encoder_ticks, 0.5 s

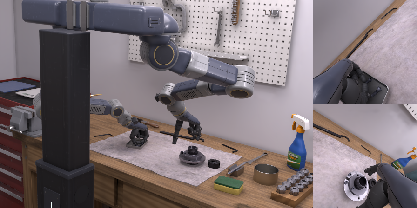R joints 36 69 -122 110 21 -81 112, 418 -121 111, 0 0 -100, 96 -27 0, 96, tips 15 -12 123, 23 104 125, 6 106 125, -10 40 66, -22 39 60. L joints 89 21 -115 88 5 -37 20, 467 154 2, 12 -3 -99, -97 21 -12, 0, tips 17 -37 105, 19 -53 107, 7 -45 65, -10 -42 57, -22 -41 52. Torso joints 788. Base. Camera -932 -956 677, 78 57 -26, 60 -80 4
2456,2837,659,3300,2289,1129,3318,96,15,-12,123,23,104,125,6,106,125,-10,40,66,-22,39,60,3059,2286,739,3049,2110,1631,2271,0,17,-37,105,19,-53,107,7,-45,65,-10,-42,57,-22,-41,52,788,0,0,2048

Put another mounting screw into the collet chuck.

2456,2837,659,3300,2288,1129,3319,96,15,-13,123,24,106,124,6,106,125,-10,40,66,-22,39,60,3057,2300,746,3100,2123,1584,2271,0,18,-40,104,19,-51,106,7,-45,65,-11,-42,57,-21,-41,52,788,0,0,2048
